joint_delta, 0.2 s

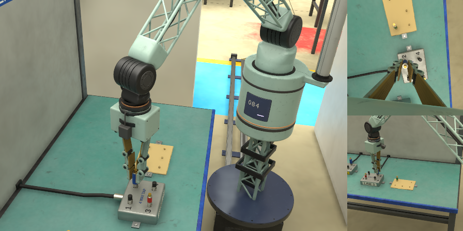R joints 2 51 82 0 47 169, 933 -38 977, 0 0 -100, -14 99 0, 19. Torso joints 197. Base. Camera 1625 582 1771, -69 -49 -53, -60 80 5

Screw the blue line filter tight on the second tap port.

R500500500499500480481 B500500500
